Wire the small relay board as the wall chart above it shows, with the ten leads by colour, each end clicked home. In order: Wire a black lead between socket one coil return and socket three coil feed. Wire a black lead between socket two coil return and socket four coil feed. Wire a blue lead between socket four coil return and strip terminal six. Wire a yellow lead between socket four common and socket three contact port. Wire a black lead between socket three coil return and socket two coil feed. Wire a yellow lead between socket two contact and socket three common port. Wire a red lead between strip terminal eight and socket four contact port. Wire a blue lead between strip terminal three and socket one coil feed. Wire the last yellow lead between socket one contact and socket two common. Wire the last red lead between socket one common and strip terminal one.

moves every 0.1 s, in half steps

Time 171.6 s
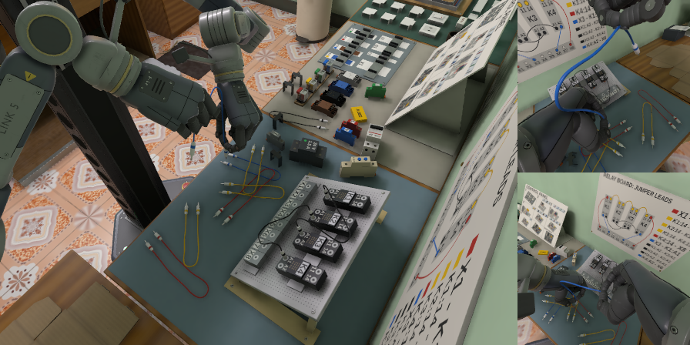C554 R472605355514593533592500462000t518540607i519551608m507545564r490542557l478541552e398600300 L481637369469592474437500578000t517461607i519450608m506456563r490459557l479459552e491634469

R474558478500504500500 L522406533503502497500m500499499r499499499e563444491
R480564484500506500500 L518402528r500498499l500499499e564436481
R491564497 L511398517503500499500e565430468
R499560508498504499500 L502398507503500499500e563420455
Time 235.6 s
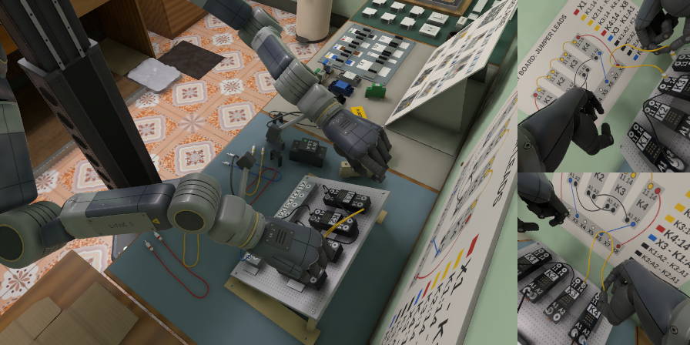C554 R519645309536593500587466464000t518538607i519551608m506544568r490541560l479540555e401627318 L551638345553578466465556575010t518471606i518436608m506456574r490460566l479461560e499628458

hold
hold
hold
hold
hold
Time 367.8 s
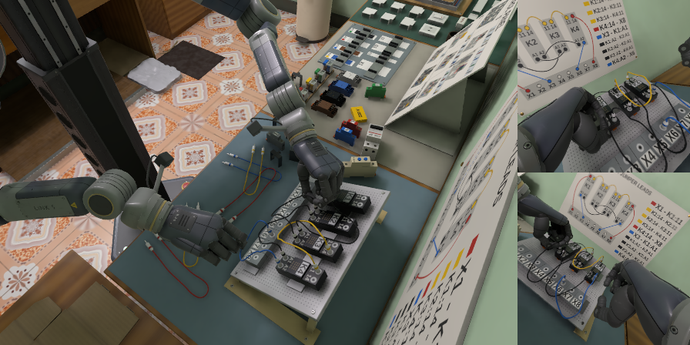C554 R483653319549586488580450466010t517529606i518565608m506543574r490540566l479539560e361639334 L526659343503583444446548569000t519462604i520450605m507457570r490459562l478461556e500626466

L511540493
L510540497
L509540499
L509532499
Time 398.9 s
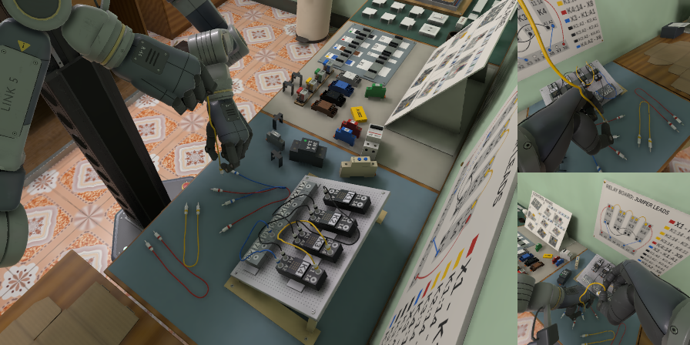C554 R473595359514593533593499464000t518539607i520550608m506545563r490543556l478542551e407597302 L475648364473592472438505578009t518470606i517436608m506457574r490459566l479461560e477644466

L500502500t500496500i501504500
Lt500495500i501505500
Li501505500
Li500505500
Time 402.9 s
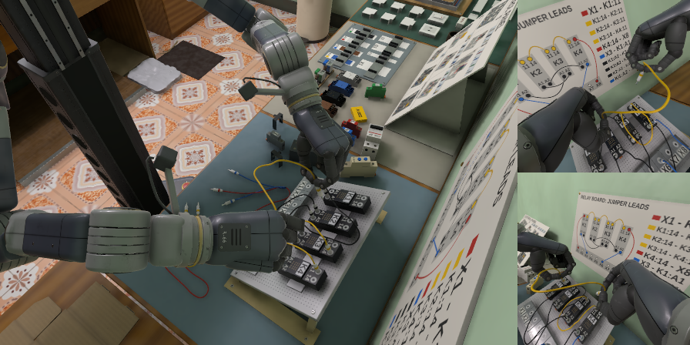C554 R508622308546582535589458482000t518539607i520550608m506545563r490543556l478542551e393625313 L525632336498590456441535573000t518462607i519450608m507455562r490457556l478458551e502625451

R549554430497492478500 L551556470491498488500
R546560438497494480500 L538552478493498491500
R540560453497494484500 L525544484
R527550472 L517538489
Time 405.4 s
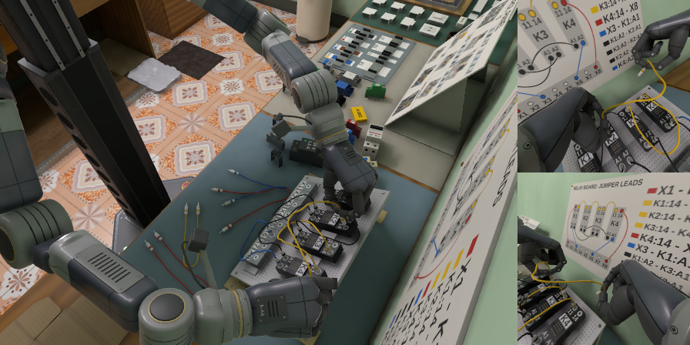C554 R519638295554576536583446487000t518539607i520550608m506545563r490543556l478542551e404625317 L535646330495592460439529574000t518462607i519450608m507455562r490457556l478458551e503622445

L499500502
L499502502
L499504502
L500504500
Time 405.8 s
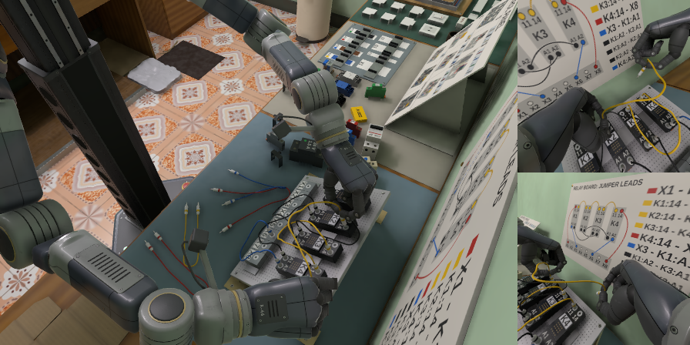C554 R519638295554576536583446487000t518539607i520550608m506545563r490543556l478542551e404625317 L535647330495592460439529574000t518462607i519450608m507455562r490457556l478458551e503623445

L500506500
L500506500
L499506502
hold
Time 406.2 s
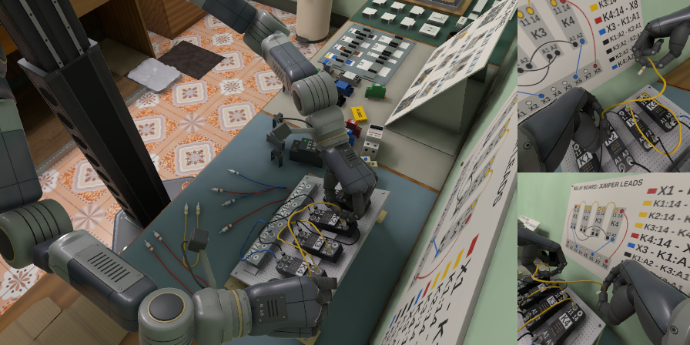C554 R519637295555576536583446487000t518539607i520550608m506545563r490543556l478542551e404625317 L535647330495591460439529574000t518462606i519450608m507455562r490457556l478458551e503623445

hold
hold
L504504501t502485491i503513490m500500501
L506506502t502483489i504515488
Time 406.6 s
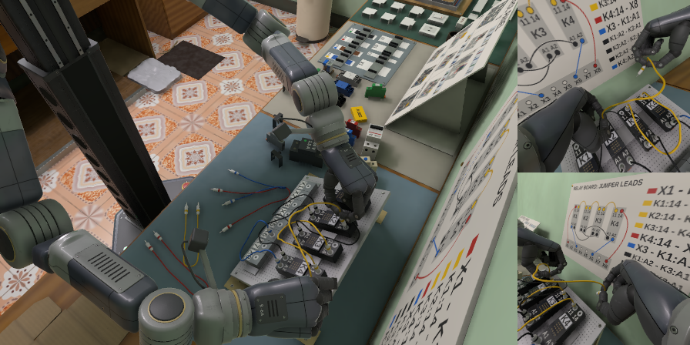C554 R519637295555576536583446487000t518539607i520550608m506545563r490543556l478542551e404625317 L535648330495591460439529574000t518461606i519450608m507455562r490457556l478458551e503623445

L504508499
L504512499
L503516499
L502520501e503498497
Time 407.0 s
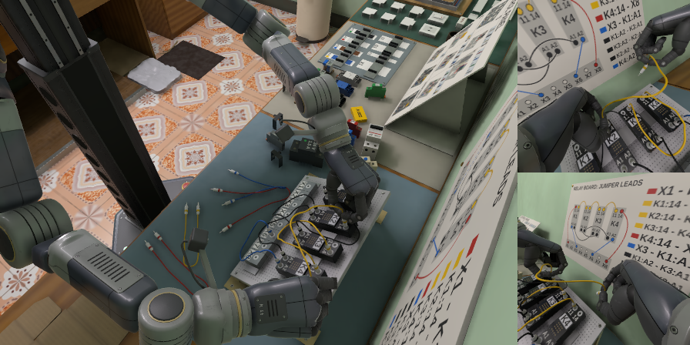C554 R519637295555576536583446487000t518539607i520550608m506545563r490543556l478542551e404625317 L536648329495591459439530574000t518460605i520451606m507455563r490457556l478458551e503623444

L504524501m500500499
L506526500i503515490
L506524500
L506524500t501487494i503512493m500500501
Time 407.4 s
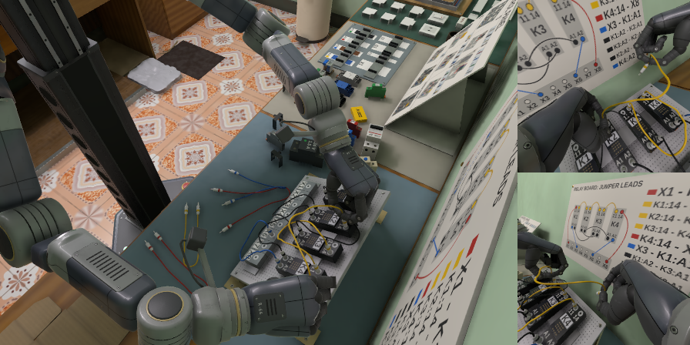C554 R519637295555576536583446487000t518539607i520550608m506545563r490543556l478542551e404625317 L537649329495591459440530574000t519461605i520451606m507455562r490457556l478458551e503622444

L505524498t501490495i502509495r500500501l500500501
L499524496m500501502l501500502
L498524499t501489495i502509495m500501502r500501502
L501524504i502509496l501501501
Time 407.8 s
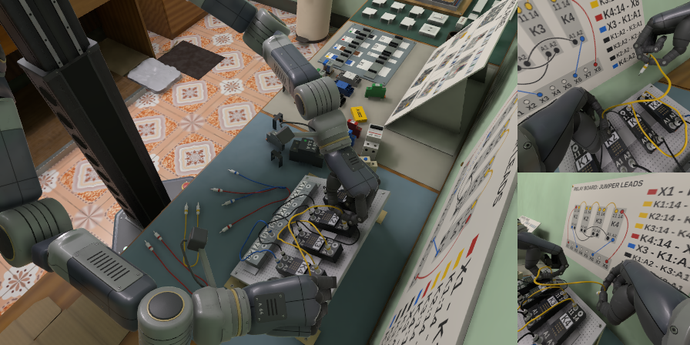C554 R519637295555576536583446487000t518539607i520550608m506545563r490543556l478542551e404625317 L537649329495591459439530574000t519461604i520451605m507456564r490457557l479458552e503622444

L502518505t500492498i501506498m500500502l500501501
L501514503t499495500i500504500m500500502r500501501l500501501
L502512501t499496500i500503500m500500503r500501502l500501502
Lm500500503r500501503l501501503
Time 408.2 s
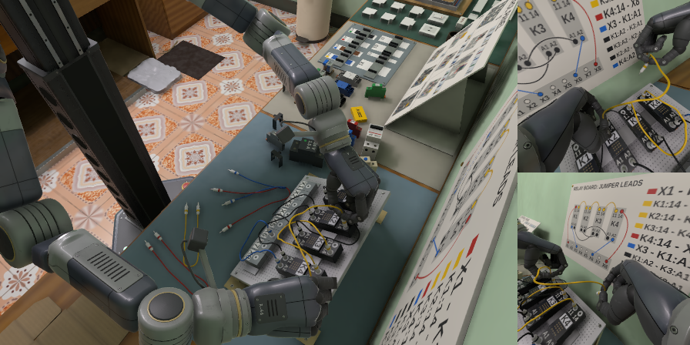C554 R519637295555576536583446487000t518539607i520550608m506545563r490543556l478542551e404625317 L537649329495591459439530574000t518462605i520451606m507456566r490459559l478460553e503622444

L500514500m500500503
Lr500500502
hold
Lm499500501
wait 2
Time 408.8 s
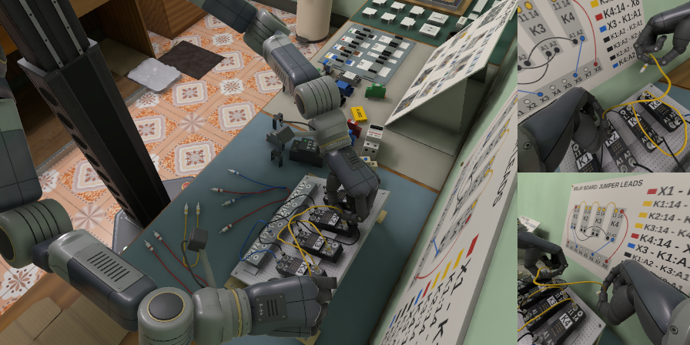C554 R519637295555576536583446487000t518539607i520550608m506545563r490543556l478542551e404625317 L537649329495591459439530574000t518462605i520451606m506456570r490459562l479461556e503622444

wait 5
L501516503
L501520504
L502524505
L506528502
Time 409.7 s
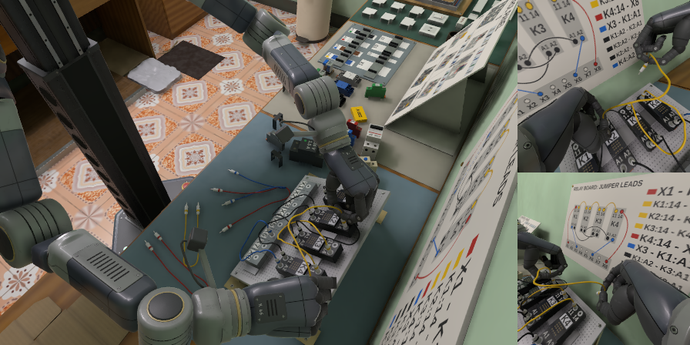C554 R519637295555576536583446487000t518539607i520550608m506545563r490543556l478542551e404625317 L536649329495591459440530574000t518462605i520451606m506456570r490459562l479461556e503623445

L506534500
L506538500
L507542498
L507538498
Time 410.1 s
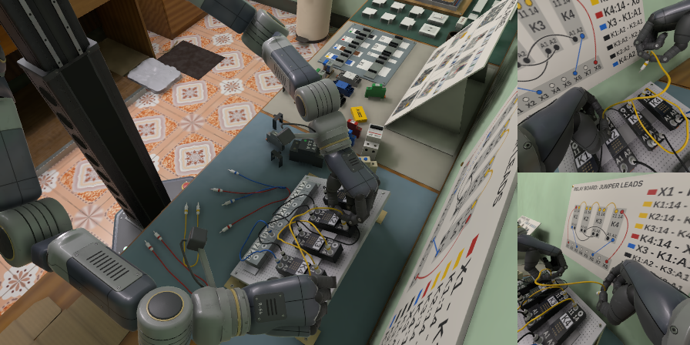C554 R519637295555576536583446487000t518539607i520550608m506545563r490543556l478542551e404625317 L537651329495591458440531574000t519463605i520452605m506456570r490459562l479461556e503623445

L506544500
L509548499t500493499i501504500
L511548500
L511546500
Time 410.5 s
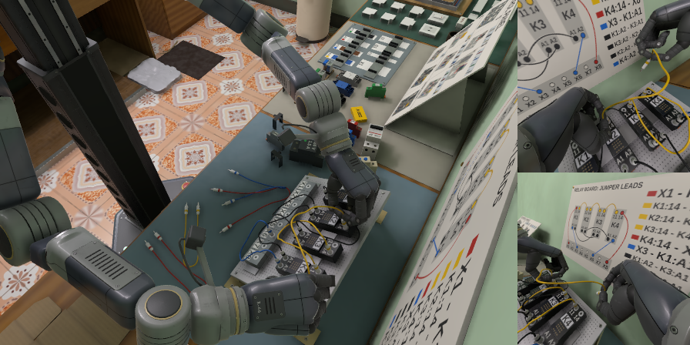C554 R518637295555576535583446487000t518539607i520550608m506545563r490543556l478542551e404625317 L538651329495590458440531573000t519463605i521452603m506456570r490459562l479461556e503623444

L505544498t499491498i499505501m500500499r500500499l500499499
L501544496t500490497
L501544498
L500544500t500488496i499506500m501500498r500500499l500500499
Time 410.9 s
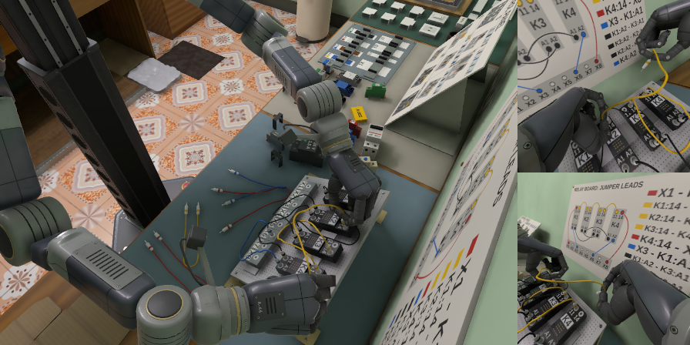C554 R519637295555576535583446487000t518539607i520551608m506545563r490543556l478542551e405625317 L538652329495590458439531573000t518464605i522452603m506456569r490459561l479460555e503623444

L499538502
L497532501
L498524499t501487495i500507500m500500499r500499499
L498518499r500499498l500499499
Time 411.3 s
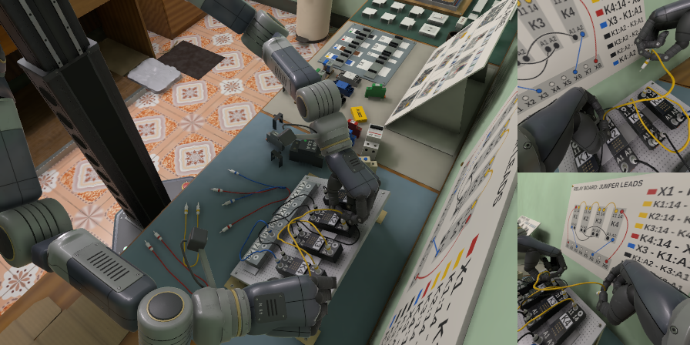C554 R519637295555576536583446487000t518539607i520551608m506545563r490543556l478542551e404625317 L538651330495591459439530574000t518463606i521453603m507456567r490458560l478460554e503624445

L498512499t501486494i501508499m500500499
L496508499t502485493i501508498
L496506499t502485492i501508497m500499499l501500499
Lt502483491i502509496m500499499r500500499
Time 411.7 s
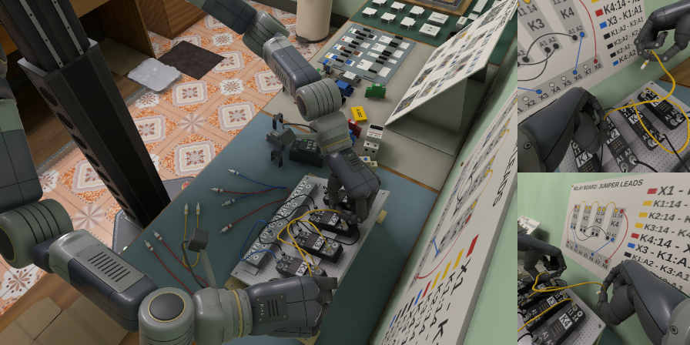C554 R519637295555576536583446487000t518539607i520551608m506545563r490543556l478542551e404625317 L537651330495591460439529574000t517463607i520454604m507456566r490458559l478459553e503623444

Lt502483490i502510495m500499498
Lt502482489i502510494l500500499
Li502511494r499499499
L499502502t503481488i503511493
L499496504
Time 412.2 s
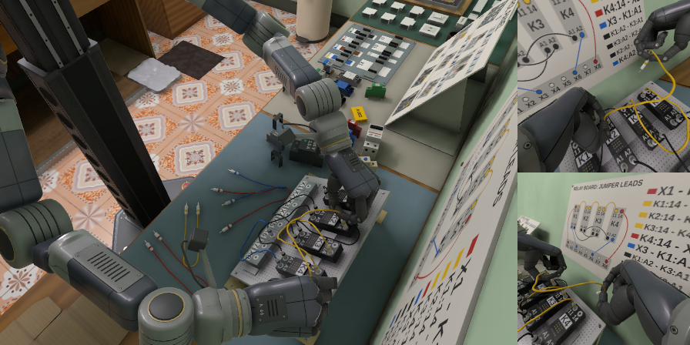C554 R519637295555576536583446487000t518539607i520551608m506545563r490543556l478542551e404625317 L537651330495591460439529574000t517463607i520453605m507455564r490457557l478459552e503623444

L499496504t502487492i501505497m500501502r500501501l500500501
Lt501498497i499493501m500503504r501502503l500500503
Lt501506499i498484503m499501509r500502507l501502507
Lt501508500i498483504r500501506
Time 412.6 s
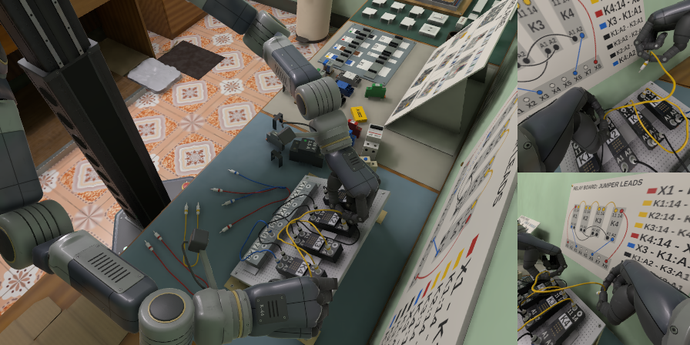C554 R519637295555576536583446487000t518539607i520551608m506545563r490543556l478542551e404626317 L537650330495592460439529574000t517463606i520448604m507457568r490459560l478460555e503623445

Lt501509501i498485504
Lt500504500i499495501m500500502r500500502l500500502
Lt500501500r500500502
R498496506 L499496504m500500501e506492500
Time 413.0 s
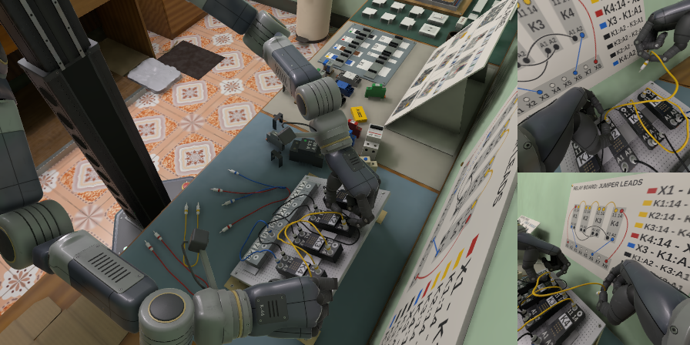C554 R519637295554576536583446487000t518539607i520551608m506545563r490543556l478542551e404626317 L537650330495592460439529574010t518471607i518435608m506457574r490460565l478461559e503623445

R494480521496506505500e486496493 L507488515
R491462542493512512500 L515478529
R493450568491518518500 L511472540501498496500
R497452584488522521500 L506468549504498489500
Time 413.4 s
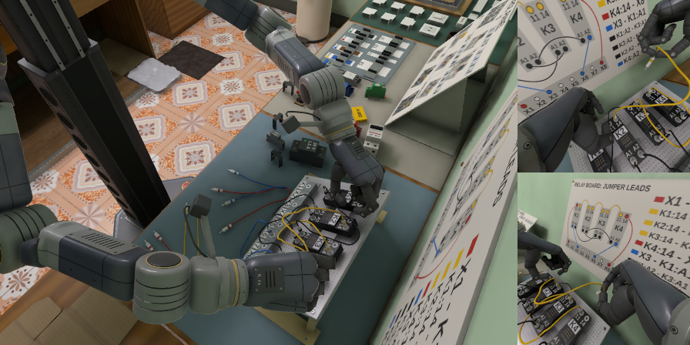C554 R518631302550582528586453482000t518539607i520551608m506545563r490543556l478542551e399625315 L540647335496592461439529574010t518470607i518435608m506457574r490460566l478461560e504622449

R508472594488524521500 L500468564507498481500
R522498593488524521500 L499474578511496476500
R531530573487526523500 L508496584511494474500e483518560
R535552545488526521500 L519518583510494474500e474524561
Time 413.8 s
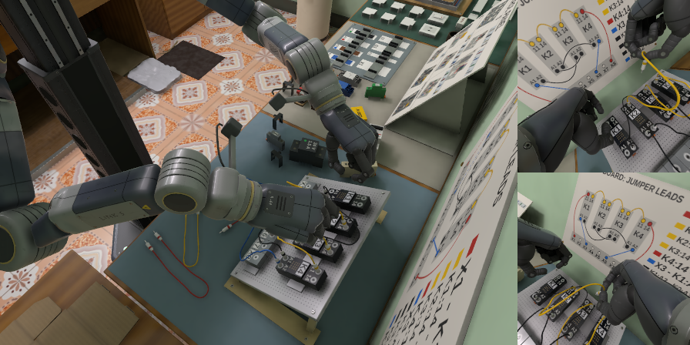C554 R521631320540591511589465470000t518539607i520551608m506545563r490543556l478542551e405623315 L541642351513593467442534574010t518470607i518435608m506457574r490460566l478461560e501625461

R533560520490520516500 L521530576509496476500
R526554505494514511500 L519530564510498478500
R517546495495508507500 L513522547508498484500
R510536491 L507514532504498489500
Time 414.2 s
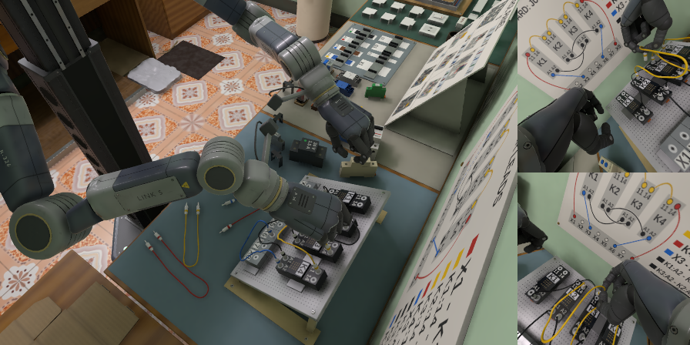C554 R527643322532595502588472462000t518539607i520551608m506545563r490543556l478542551e412624319 L546648365528592473446539575010t518470607i518435608m506457574r490460566l478461560e494631471

R505520493 L502508518
hold
hold
hold
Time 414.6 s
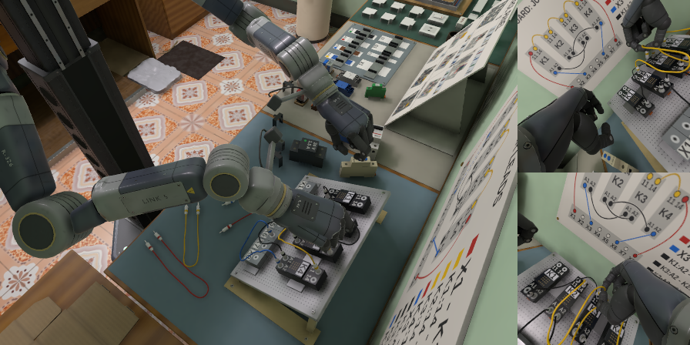C554 R528646321532595502588471462000t518539607i520551608m506545563r490543556l478542551e413624320 L547649367530592474447539575010t518470607i518435608m506457574r490460566l478461560e492632472

hold
R498500499493504502500
R498500499485508505500
R497500501480508508500
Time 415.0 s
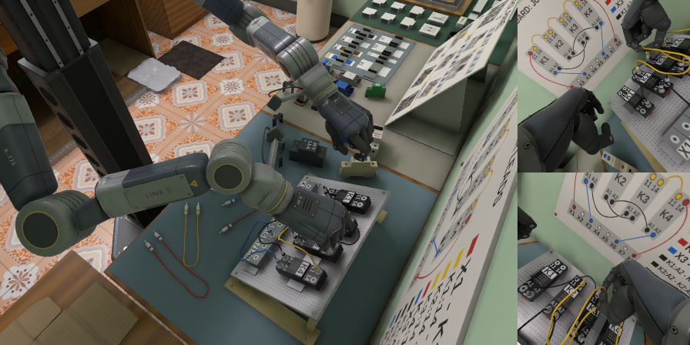C554 R528646321529596494587471461000t518539607i520551608m506545563r490543556l478542551e414624321 L547649367530592474446539575010t518470607i518435608m506457574r490460566l478461560e492632472

R498500499483508507500
R498500499490506505500
R498500499496502501500
hold
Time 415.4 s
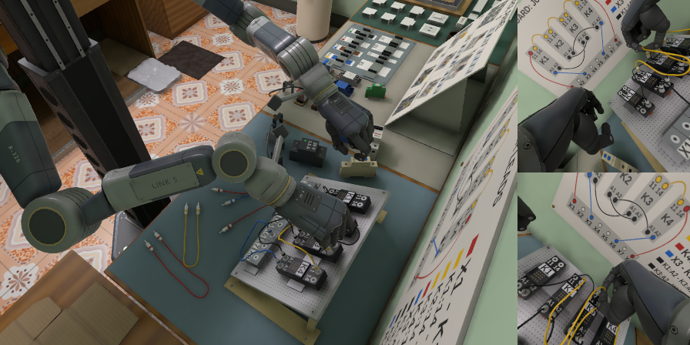C554 R528646321527595487587470460000t518539607i520551608m506545563r490543556l478542551e416623321 L547649367530592474446539575010t518470607i518435608m506457574r490460566l478461560e492632472

hold
hold
hold
R498502499
R497504497
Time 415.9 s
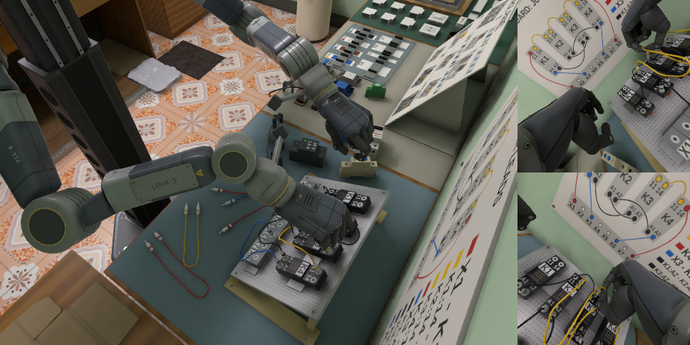C554 R528647320527595487587470460000t518539607i520551608m506545563r490543556l478542551e416623321 L547649367530592474446539575010t518470607i518435608m506457574r490460566l478461560e492632472

hold
hold
hold
R499500502
R500500500
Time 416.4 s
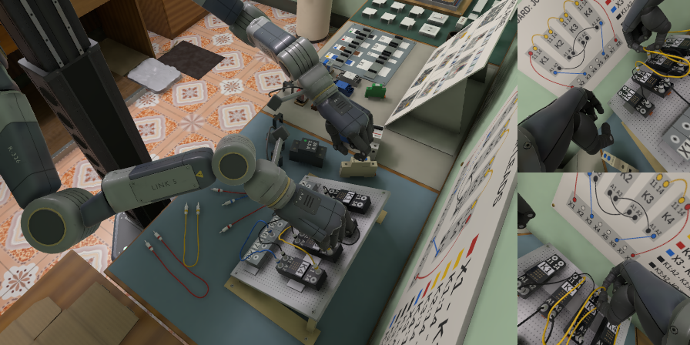C554 R528647320527595487587470460000t518539607i520551608m506545563r490543556l478542551e416624322 L547649367530592474446539575010t518470607i518435608m506457574r490460566l478461560e492632472

R500502500
R501504498
R501506498
R499508497e503494497
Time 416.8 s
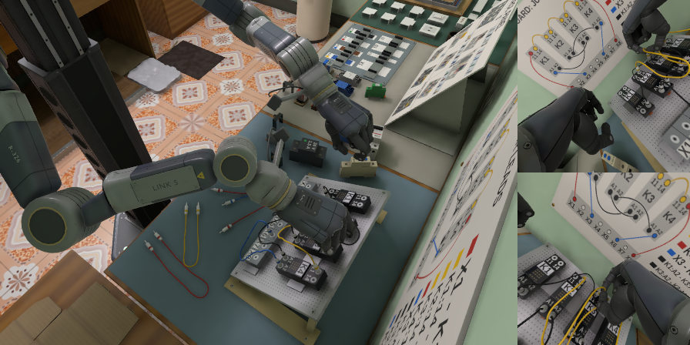C554 R529648320527595487587470460000t518539606i520551608m506545563r490543556l478542551e416624322 L547649367530592474446539575010t518470607i518435608m506457574r490460566l478461560e492632472

R498508499
hold
hold
R501510498t502515491i503486490l500500501
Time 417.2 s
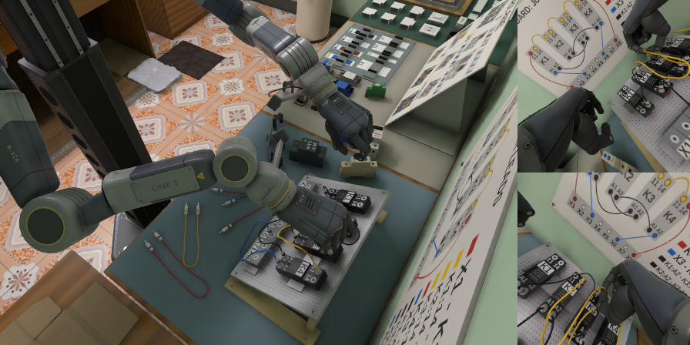C554 R529648320527595487587470460000t518539606i520550608m506545563r490543556l478542551e416623321 L547649367530592474446539575010t518470607i518435608m506457574r490460566l478461560e492632472

R501516496t502517489i503484488
R501518496
R501522496t502517490l501500500
R504526495
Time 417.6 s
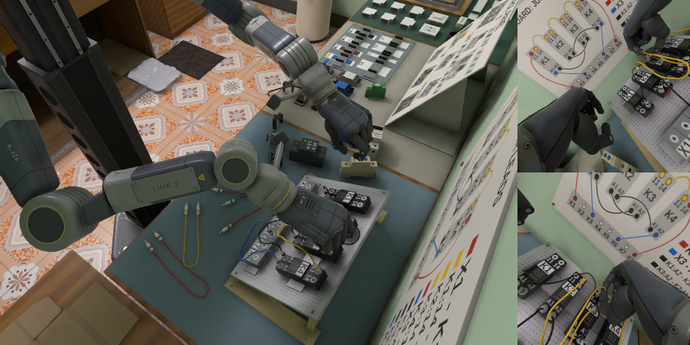C554 R529649320528595487587469461000t518539605i520550607m506545563r490543556l478542551e416623322 L546649368531592474447539575010t518470607i518435608m506457574r490460566l478461560e492632472

R505528493
R503524492
R501518492
R502520494
R503520497
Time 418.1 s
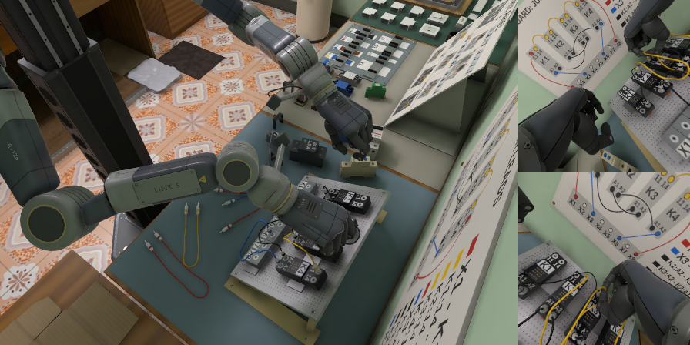C554 R530650319528595487587469461000t518539605i520550606m506545563r490543556l478542551e416623322 L546649368531592474447539575010t518470607i518435608m506457574r490460566l478461560e492632472

R501520498
R497520497
R497516497
R499510497
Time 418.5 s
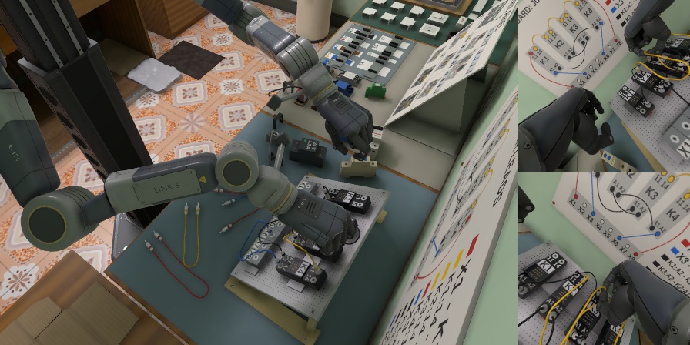C554 R530650319528595487587469461000t518539605i520550607m506545563r490543556l478542551e416624322 L547649367530592474446539575010t518470607i518435608m506457574r490460566l478461560e492632472

R501510498
R501510498
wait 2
R501516496
R502520494
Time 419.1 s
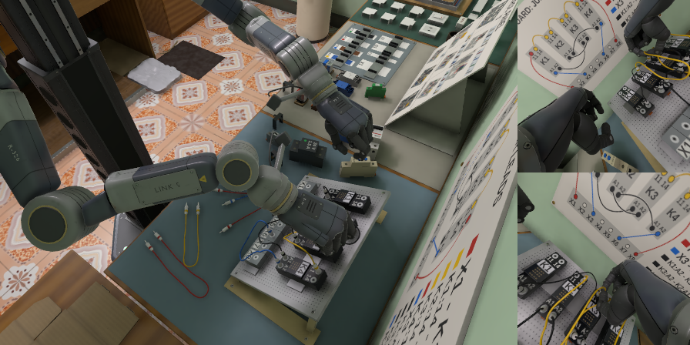C554 R530650319528595487587469461000t518539605i520550607m506545563r490543556l478542551e416623322 L547649367531592474447539575010t518470607i518435608m506457574r490460566l478461560e492632472

R502526494
R503530492
R503534491
R503538491i503485490
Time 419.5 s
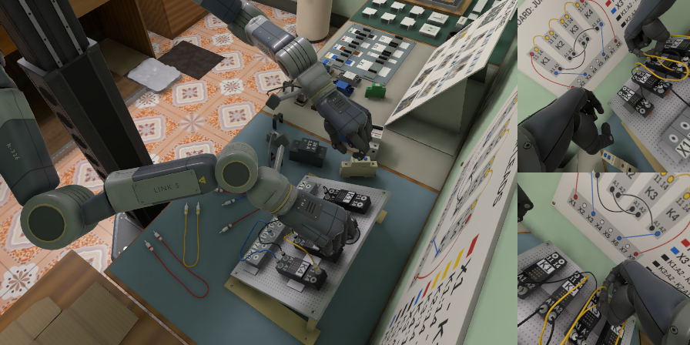C554 R530650319529595486586468461000t518539604i520550605m506545562r490543556l478542551e416624322 L546649368531591474447539575010t518470607i518435608m506457574r490460566l478461560e492632472

R504542489i503485491
R504548489
R505552487t502516494i503487493
R505556485502502507500t501513497i502489496m500500501 L506504496502500501500
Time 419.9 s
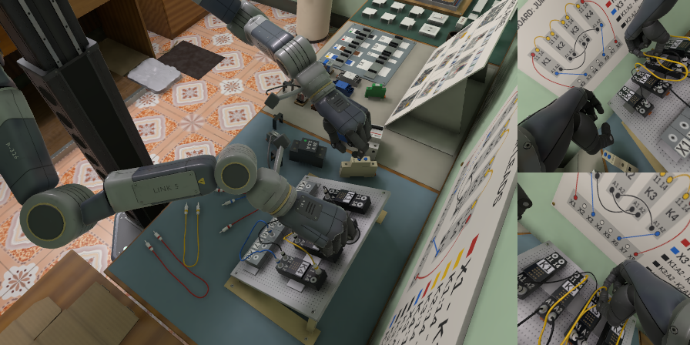C554 R530651319530594486586467461000t518539603i520550604m506545562r490543556l478542551e416624323 L546648368531591474447540575010t518470607i518435608m506457574r490460566l478461560e492632472

Rt500510499i501492498m500500502r500499501l500499501
R506554483t500507501i501494500m500500503r500499502l500499502
R507554486t499505502i500496501m500499504r500498503l501498503
R506554489m500499504r500499504l501499503
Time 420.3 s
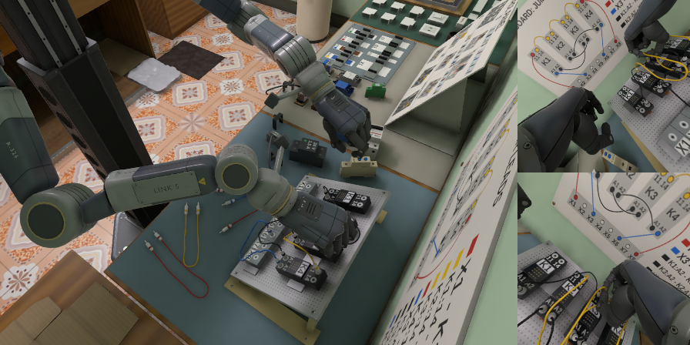C554 R530651319529595486586468461000t518538602i520549604m506544566r490542558l478540553e417624323 L546648368531591474447539575010t518470607i518435608m506457574r490460566l478461560e493631472

R504556489
R500556487m500500503r500500503l500500502
R500550489
R502542490
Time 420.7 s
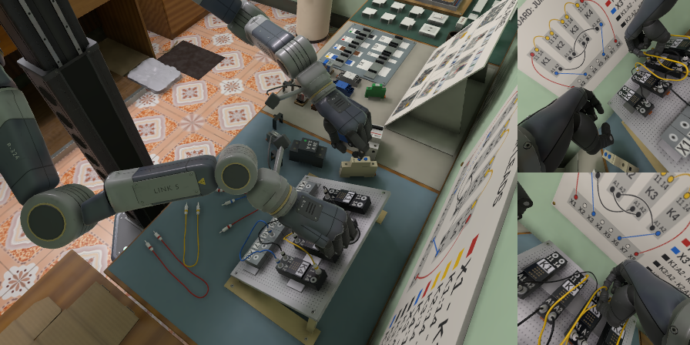C554 R530651319529595486586468461000t518539602i520550603m506543569r490541562l478540556e416624323 L546648368531592474447539575010t518470607i518435608m506457574r490460566l478461560e493631472

R501536492
R502528494 L504504495
R502522494
R501518496m500500501e503496497
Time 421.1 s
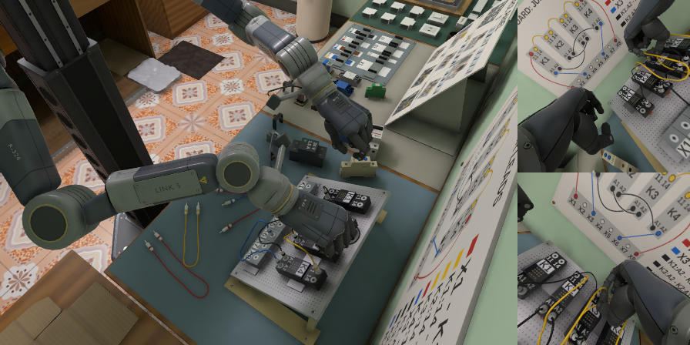C554 R530650319528595487587469461000t518538604i520550605m506543569r490541562l478540556e417624323 L547649368531592474447539575010t518470607i518435608m506457574r490460566l478461560e493632472

R501518496t500506501
Rt500506500i501495499
Rt500507499i501494498m500500499r500500499
hold
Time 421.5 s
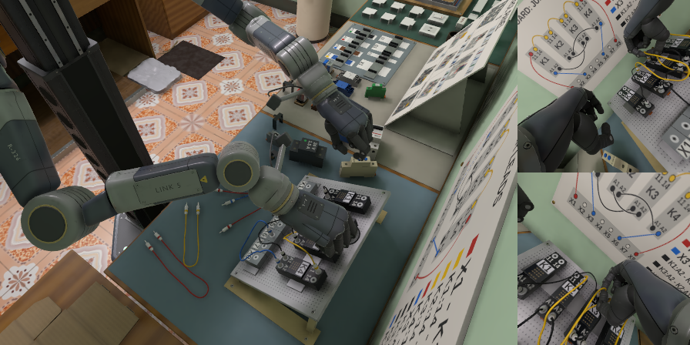C554 R530650319527595487587470461000t518538604i521549606m507543570r490541562l478540556e417623322 L547649367531592474447539575010t518470607i518435608m506457574r490460566l478461560e493632472

R501518496t500508498i500493497l501500499
R499512497t500509498i500493497m500501499r500500499
R498506499i500492497m500501499
R497500501t501510497r500500499l500500499
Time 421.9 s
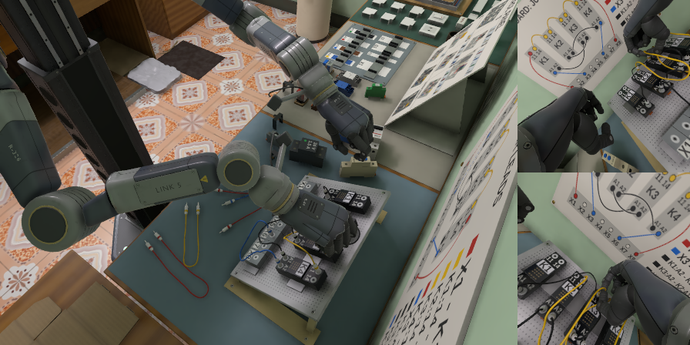C554 R530650319527595487587470460000t518539605i520549607m507544568r490541561l479540555e417623322 L547649367530592474446539575010t518470607i518435608m506457574r490460566l478461560e493632472

R497494501m500500499
Rt500506497i500497497m500500501r500500501l500500501
R497496501t500498499i499507499m500499504r500500502
Rt500492502i498513500m500500502r500500504
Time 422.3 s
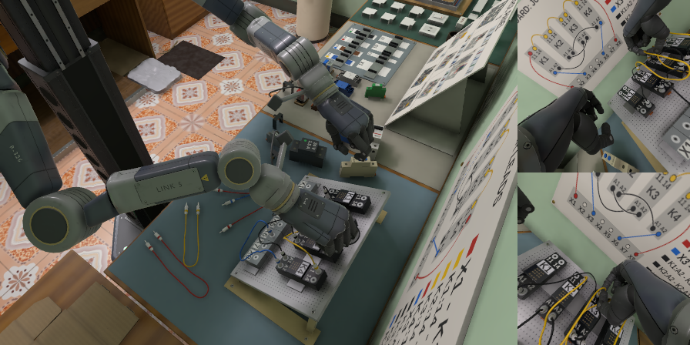C554 R530649320526596487587471460000t518538606i519553607m507544570r490541562l479540556e417623322 L547649367530592474446539575010t518470607i518435608m506457574r490460566l478461560e493632472

R497496501t500491501i498514501m500500502l500500502
Rt500492501m500500502
Rt500497499i500503500r500500502
Rm500500502l500500502
R496498499i500500499m500500502r500499501
